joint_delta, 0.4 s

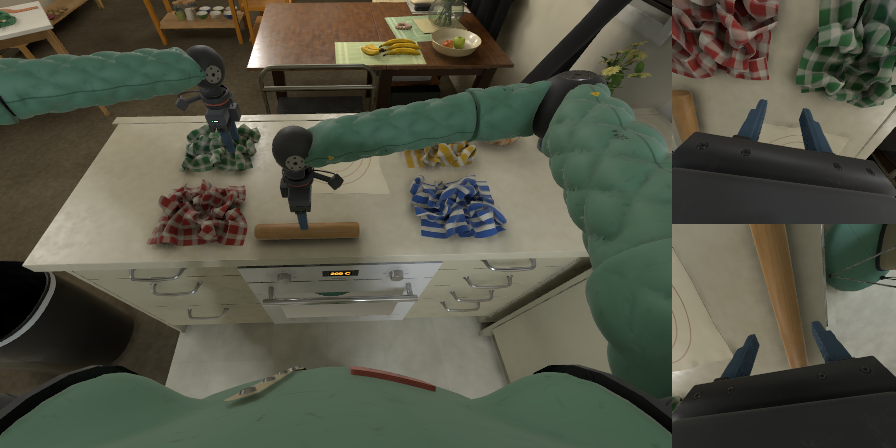R joints 81 22 -100 117 -104 83 5, 563 83 1012, 1 0 -100, -100 -2 -1, 75. L joints 89 52 -101 101 87 -79 -39, 784 301 1061, 0 0 -100, 100 2 0, 46. Torso joints 831. Base. Head 0 55. Camera 131 3 1581, 57 0 -82, 0 -100 0

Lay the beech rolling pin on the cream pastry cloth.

R497495500506499502510500 L499503500505500499501500 B500500500
